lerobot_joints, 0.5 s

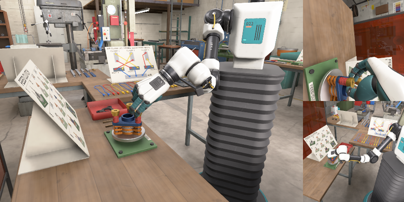R joints 36 -4 76 -42 -76 -4, 592 -328 126, -12 -61 -79, 98 -19 0, 20, tips 16 29 124, 24 64 125, 6 63 126, -10 41 57, -21 41 52. Torso joints 396. Base. Camera 1135 -43 373, -87 -38 -33, -40 92 1
{"j1.pos": 35.6, "j2.pos": -4.1, "j3.pos": 75.9, "j4.pos": -42.2, "j5.pos": -76.4, "j6.pos": -4.1, "grip.pos": 21, "thumb_x.pos": 15.6, "thumb_y.pos": 28.6, "thumb_z.pos": 123.9, "index_x.pos": 23.9, "index_y.pos": 63.9, "index_z.pos": 125.0, "middle_x.pos": 6.1, "middle_y.pos": 62.9, "middle_z.pos": 125.6, "ring_x.pos": -10.1, "ring_y.pos": 41.5, "ring_z.pos": 56.6, "little_x.pos": -21.5, "little_y.pos": 40.8, "little_z.pos": 51.6, "t1.pos": 396.5, "forward.pos": 0.0, "left.pos": 0.0, "turn_left.pos": 0.0}

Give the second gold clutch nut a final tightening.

{"j1.pos": 32.7, "j2.pos": -3.3, "j3.pos": 81.9, "j4.pos": -36.4, "j5.pos": -74.0, "j6.pos": -12.1, "grip.pos": 4, "thumb_x.pos": 18.0, "thumb_y.pos": 62.6, "thumb_z.pos": 109.6, "index_x.pos": 20.8, "index_y.pos": 46.2, "index_z.pos": 118.2, "middle_x.pos": 5.1, "middle_y.pos": 44.9, "middle_z.pos": 116.6, "ring_x.pos": -10.1, "ring_y.pos": 43.5, "ring_z.pos": 55.6, "little_x.pos": -21.3, "little_y.pos": 41.3, "little_z.pos": 51.0, "t1.pos": 396.5, "forward.pos": 0.1, "left.pos": 0.0, "turn_left.pos": 0.0}
